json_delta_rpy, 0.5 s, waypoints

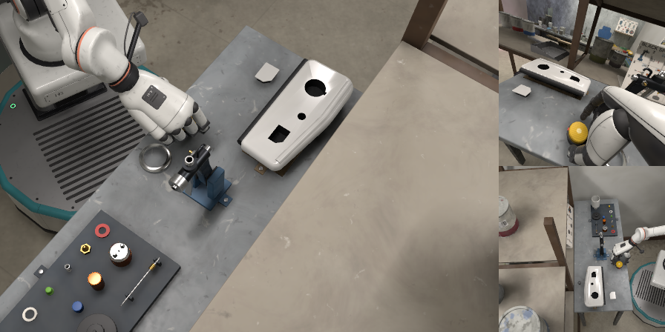R 445 157 49, -12 29 -95, 92 38 0, 41, tips 22 23 177, 22 109 178, 9 62 106, -14 57 94, -30 55 85. Camera 1078 -128 1198, -36 27 -89, 51 86 5

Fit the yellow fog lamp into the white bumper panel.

{"arm": {"position": {"x": -0.4, "y": 0.7, "z": -3.5}, "rotation": {"roll": 0.5, "pitch": 0.1, "yaw": -0.2}, "grip": 0.27, "thumb": {"thumb_x": 0.0, "thumb_y": 6.0, "thumb_z": 0.0}, "index": {"index_x": 0.0, "index_y": -5.0, "index_z": 0.0}, "middle": {"middle_x": 0.0, "middle_y": 0.0, "middle_z": 0.6}, "ring": {"ring_x": -0.1, "ring_y": 0.7, "ring_z": -0.5}, "little": {"little_x": -0.3, "little_y": 0.0, "little_z": -0.7}}}
